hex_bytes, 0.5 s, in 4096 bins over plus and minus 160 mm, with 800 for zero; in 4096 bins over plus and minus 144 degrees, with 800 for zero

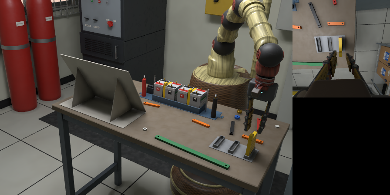R 420 568 988, -2 100 0, 83 1 -56, 33. Base. Camera 713, 1 42 91, 100 -2 0

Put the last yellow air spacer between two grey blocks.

7D07E391D7FA803807FFF800800800
